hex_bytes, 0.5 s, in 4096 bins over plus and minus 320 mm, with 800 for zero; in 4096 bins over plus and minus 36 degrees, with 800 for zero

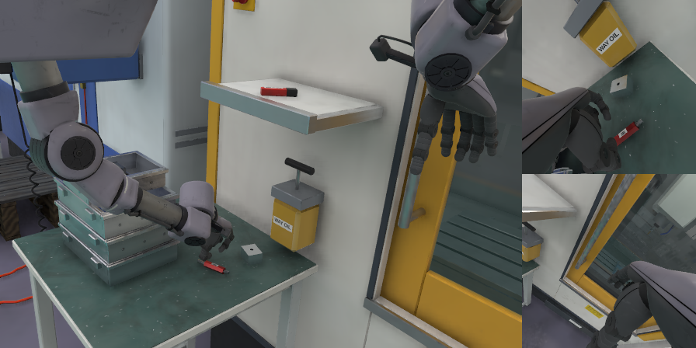R 271 204 618, 0 100 0, 72 0 70, 96, tips 15 -12 123, 26 105 124, 5 106 125, -16 106 122, -40 102 103. L -74 621 979, -15 99 7, -47 -1 -88, 17, tips 15 -24 108, 23 -69 110, 5 -43 74, -11 -40 66, -27 -38 59. Base. Camera 661, 3 37 93, 100 -8 0

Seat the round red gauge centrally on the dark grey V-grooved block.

80080080080080080000080080080080080080080080080080080080080080080080D8048247FA865752D25800800800800800800800800800800800800800800800800800800
